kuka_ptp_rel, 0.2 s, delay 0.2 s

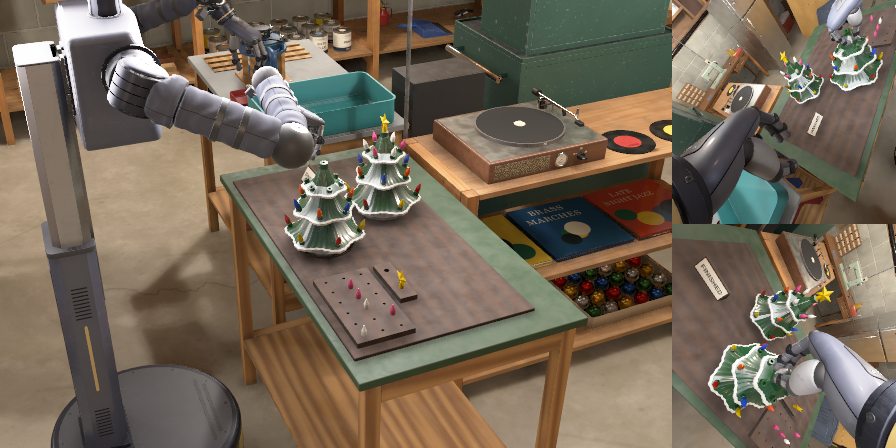R joints 66 25 -83 113 34 -95 58, 483 -53 1047, -2 -31 -95, 94 31 -12, 3, tips 16 38 125, 24 54 125, 7 58 125, -10 41 57, -22 41 51. L joints 9 68 3 124 79 -75 -3, 441 320 1152, 1 0 -100, -82 58 0, 34, tips 15 -22 124, 24 -71 125, 6 -71 125, -10 -40 66, -21 -39 59. Torso joints 854. Base. Camera -143 -1928 2037, 30 80 -52, 94 -35 -1

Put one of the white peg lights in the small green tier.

R: PTP_REL {A1 -0.99, A2 0.07, A3 -0.82, A4 -1.66, A5 -1.17, A6 2.29, A7 -1.12}
R: GRIP(0.0)
L: PTP_REL {A1 -0.09, A2 -0.01, A3 0.07, A4 -0.08, A5 0.03, A6 0.03, A7 -0.11}
L: GRIP(34.0)
